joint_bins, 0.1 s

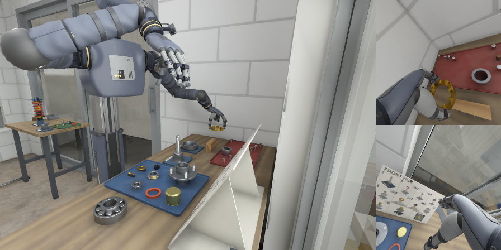R joints 82 31 -63 106 -126 99 -118, 568 -101 419, 0 0 -100, 100 0 0, 96, tips 15 -12 123, 21 106 124, 4 106 125, -13 107 122, -28 104 102. L joints -31 53 15 124 17 -79 74, 361 482 139, 0 0 -100, -61 -79 0, 77, tips 15 -2 125, 24 -94 126, 6 -94 126, -10 -43 56, -22 -41 51. Torso joints 819. Base. Camera 965 -471 426, -65 72 -24, 74 67 2

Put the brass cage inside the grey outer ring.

128 128 128 128 128 128 128 255 128 128 128 128 128 128 128 128 128 128 128 128 128 128 128 118 123 124 143 118 124 132 165 128 128 128 128 128 128 128 128 128 128 128 128 128 128 128 127 128 128 128
